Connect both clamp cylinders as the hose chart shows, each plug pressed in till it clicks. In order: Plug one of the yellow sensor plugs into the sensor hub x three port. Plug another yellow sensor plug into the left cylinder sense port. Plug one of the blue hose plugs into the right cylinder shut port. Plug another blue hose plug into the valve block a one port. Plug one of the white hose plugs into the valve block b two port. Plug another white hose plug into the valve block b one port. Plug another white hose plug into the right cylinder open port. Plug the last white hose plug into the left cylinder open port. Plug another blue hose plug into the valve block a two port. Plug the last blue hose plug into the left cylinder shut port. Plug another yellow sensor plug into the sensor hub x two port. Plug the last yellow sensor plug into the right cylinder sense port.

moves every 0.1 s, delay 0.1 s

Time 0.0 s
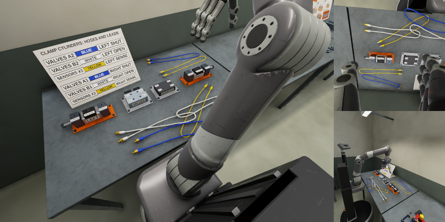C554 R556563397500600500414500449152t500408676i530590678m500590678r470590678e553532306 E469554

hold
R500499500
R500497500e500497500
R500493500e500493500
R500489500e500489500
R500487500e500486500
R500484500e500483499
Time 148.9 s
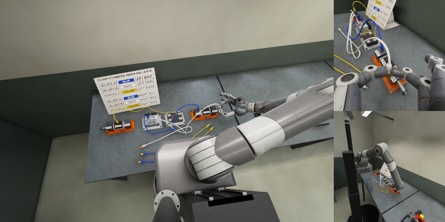C562 R598708365423554533540500592006t500484658i530594676m500513659r470595676e625588302 E493562

R492519522509503521500e505568511
R494527514506502513500
R496526507
R499520502501501502500t500511494m500479485
R500511501
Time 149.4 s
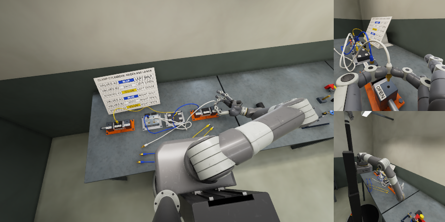C562 R594716376411517542542501591006t500484658i530594676m500513659r470595676e628620307 E493562

R500504500500501500500t500508496i500499501m500483489r500499500
Rt500505498i500498501m500488492r500497501
Rt500504498i500499501m500489493r500499500
R500500500
R502502499502501504500i500501500
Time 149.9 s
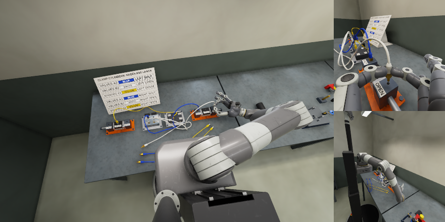C562 R594720376411516542543501590006t500483658i530593677m500513659r470593677e628623307 E493562

R503504498503501507500
R503505498503500506500t500505498m500488492r500501500
R501505500501500503500m500489492
R500505500t500506497m500487491
R499505499t500505498i500499500m500489493r500499500
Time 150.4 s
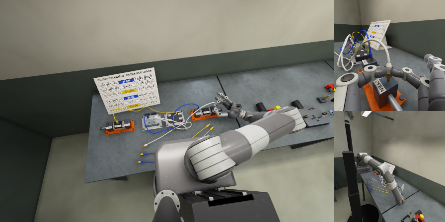C562 R596722376410508543544501590006t500483658i530594677m500512659r470594676e628631305 E493562

R501504499
R503504498t500506497i500500499m500488492
R504505498500500500500t500508496i500501499m500485490r500501500
R503506498t500509495m500483488
R501507498t500511494m500482487
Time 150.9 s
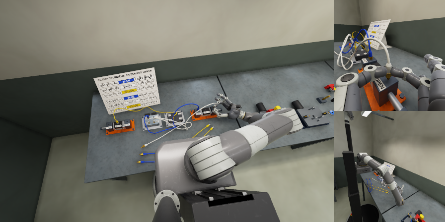C562 R596723376410507544544501590006t500483659i530593676m500512659r470594676e628634305 E493562

R501507499m500480486
R501509498t500512493m500479485
R501510498
R501512498t500514491m500482489
R501511498
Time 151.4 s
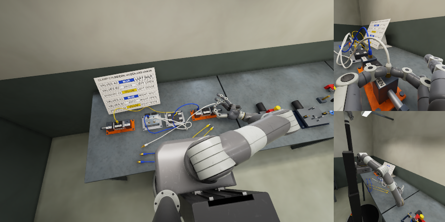C562 R597726376410507544544501590006t500483659i530594676m500512659r470594677e627637305 E493562

R501512498
R501515498
hold
R501501502500500500500
hold
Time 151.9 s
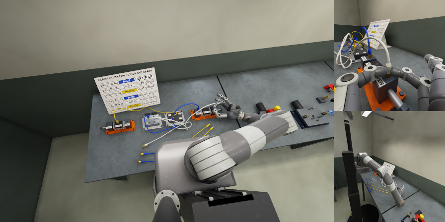C562 R597726377410506544544501590006t500483659i530594676m500512659r470594677e627638306 E493562

hold
hold
hold
hold
R501502501t500507496m500491495
Rt500500499m500499500
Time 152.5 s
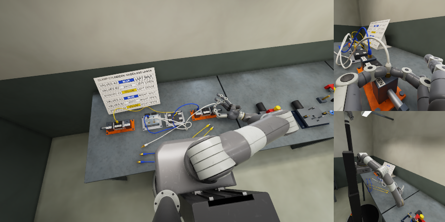C562 R597726376410505544544501590006t500482659i530594676m500511659r470594677e627638305 E493562

Rt500498500m500501500
Rt500497500m500503500
Rt500496500m500505500
R500500500t500493500i500509496m500511501r500509496
R503490499t500491499i500516491m500515501r500517491
R505477498t500495499i500517491m500510501r500522486
R503460495t500499499i500516490m500504500r500519487
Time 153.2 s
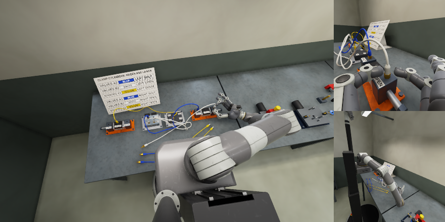C562 R597724376410506544544501590023t500475659i530602673m500520659r470603673e627636304 E493562

R499447493500499500500i500512491r500513490
R494442491499495498500i500511491m500499500r500508494
R488442491499490497500i500508494r500503497
R482446491498483495500r500503497
R478452490498476493500i500502499
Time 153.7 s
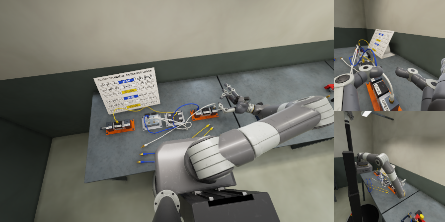C562 R594694372407510536536501593027t500473658i530624658m500524660r470623659e630607302 E493562

R475458489498471491500
R472464487499469490500
R469469486500469490500i500501499
R468474486501469490500
R466478485502469491500e468470525
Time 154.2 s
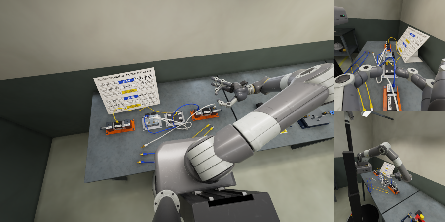C562 R581675364404527491491501600027t500474658i530623658m500524660r470624657e618582312 E493562

R465482484503470491500
R464485484504471491500
R463487483505472492500
R463489483506473493500
R463492483506473493500
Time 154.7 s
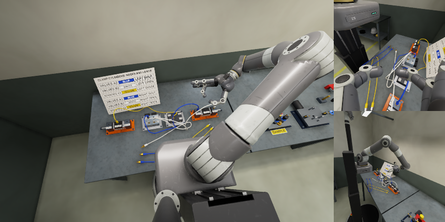C562 R563666354428544447441500581027t500473658i530623658m500524660r470624657e601566322 E493562

R463494483507474494500
R463495483507475495500
R464496483507475496500
R464497483508475496500
R463499483509475497500
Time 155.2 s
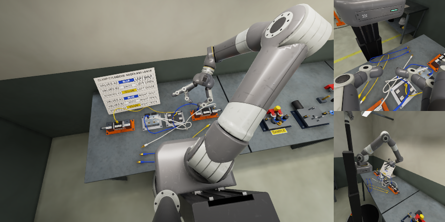C562 R541663344469560426408500539027t500473658i530623658m500524660r470624657e581553327 E493562

R463500482509475498500
R464501482509476499500
R465502483509475500500
R464503483509474501500
R463504482510474502500
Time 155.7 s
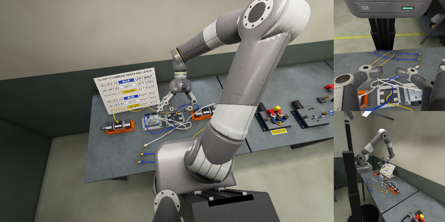C562 R522664334506573432400501491027t500473658i530623658m500524660r470624657e563544327 E493562

R463507482510473504500
R464508482510473505500e474495498
R465510483509472506500
R467512483509471506500
R468514483508471507500
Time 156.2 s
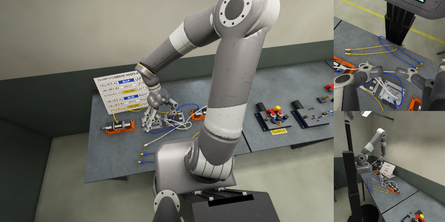C562 R503669325531585457419500442027t500473658i530623658m500524660r470624657e546541326 E493562

R469515484507472509500
R473518486506472510500
R476520487506471511500
R477521488504471511500
R478522489503471511500
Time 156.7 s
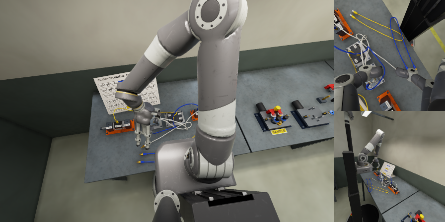C562 R487680318532594486462499407027t500473658i530623658m500524660r470624657e532541327 E493562

R481525490502471512500
R483526491501471512500e489510509
R485527492499471512500
R486529493498471512500
R488531493497471511500
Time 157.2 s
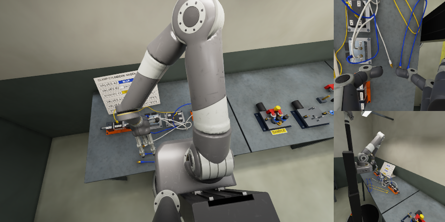C562 R477694313515599501518498402027t500473658i530623658m500524660r470624657e524547332 E493562

R490533493496471511500
R491535495495471511500
R492536496494472510500e495532525
R493539497493472508500
R493542498492473507500
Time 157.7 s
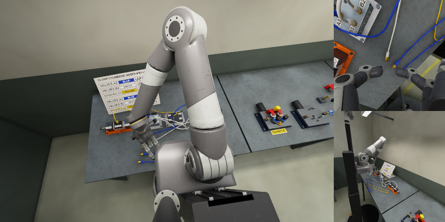C562 R470714310497600494568498427027t500473658i530623658m500524660r470624657e518560342 E493562

R495542498494482505500
R497539498497491503500
R498530499e492531512
R499520500
R501510501
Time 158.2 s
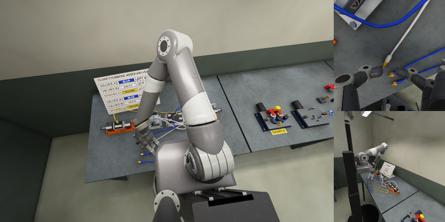C562 R468734308493599485584498446027t500473658i530623658m500524660r470624657e513581353 E493562

hold
hold
hold
R499508500500499500500
R498517499500498500500
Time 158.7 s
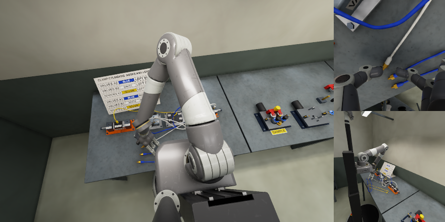C562 R468736309493599486584498445027t500473658i530623658m500524660r470624657e512584354 E493562

R498517499500498500500
R499513500
R500510500
R500508500
R500506500
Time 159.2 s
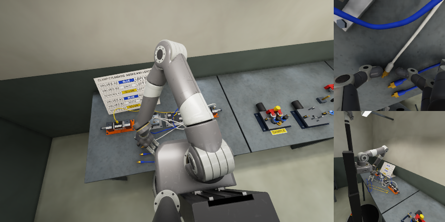C562 R467744308494599485585498447027t500473658i530623658m500524660r470624657e509591355 E493562

R500505500
hold
hold
Rt500504501m500496501
hold
Rm500495500
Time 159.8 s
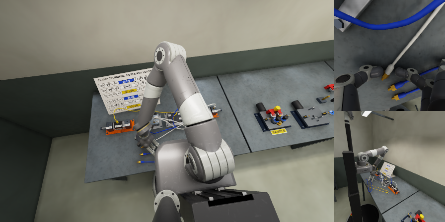C562 R467746308494599486585498447025t500474657i530623658m500523660r470624657e509593356 E493562

Rt500503500m500495500
Rt500503500m500495500
Rt500503500m500495500
Rt500499500m500499500
Rt500503498i500499500m500493496r500497503
